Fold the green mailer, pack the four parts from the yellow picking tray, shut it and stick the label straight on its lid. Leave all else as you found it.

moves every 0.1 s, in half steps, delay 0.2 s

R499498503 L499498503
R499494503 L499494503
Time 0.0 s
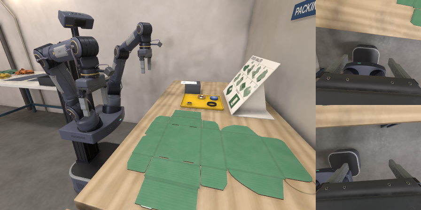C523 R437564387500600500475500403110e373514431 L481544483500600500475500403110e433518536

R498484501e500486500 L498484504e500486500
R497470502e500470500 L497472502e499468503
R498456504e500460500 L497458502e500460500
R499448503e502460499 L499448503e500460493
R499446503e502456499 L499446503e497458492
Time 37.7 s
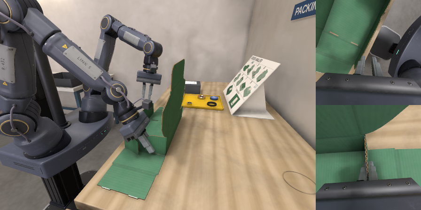C523 R494589353550585485471500404002e411482358 L483567422480597483403478487003e437482476

L485510546490468518500
L487518535490468518500
L490530525492468517500
L496544505492468517500
L501556490492468517500
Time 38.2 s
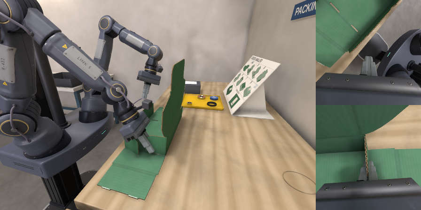C523 R494589353550585485471500404002e411482358 L480570432472591469415462464000e434482481

L503562483492468517500
L512558485491468515500
L531538489491468515500
L549516494491470515500
L562506488491468515500
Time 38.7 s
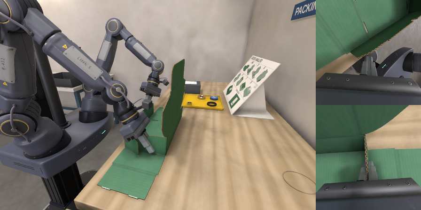C523 R494589353550585485470500404002e411482358 L483585430470583452438445444000e445486479

L563502475491468515500
L555500459492468517500
L541498446492468517500
L521498431493470514500
L500498423492476510500
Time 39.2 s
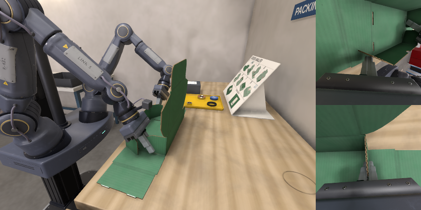C523 R494589353550585484470500405002e411482358 L498586422474574438467433434000e456492476

L474498424
L453498433498496501500
L442498452e478482485
Re513508487 L442500474
L465500490
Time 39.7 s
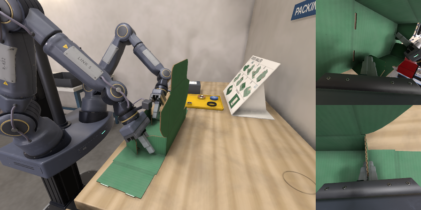C523 R494589353550585484470500405002e411482358 L490586404477570433478429433000e455491472

L490500499
L522498515
L548498533
L565496558
L570498576
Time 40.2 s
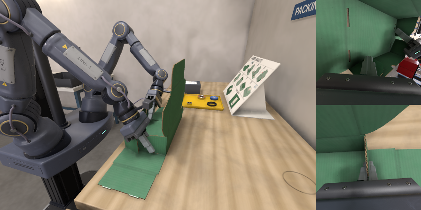C523 R494589353550585485471500404002e411482356 L492586406477570433477429433000e455491472

L576498586498500501500
L577500581497500502500
L588500569494500502500
L595498550492500503500
L603500525494500502500
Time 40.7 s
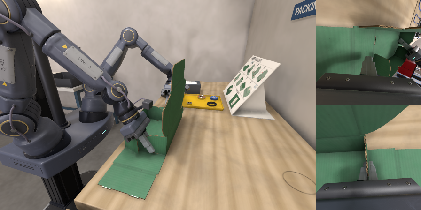C523 R494589353550585485471500404002e411482356 L513585426476568431478427435000e464499477

L602502495496500501500
L572500457
L541500435
L493500431
L454500442499498498500
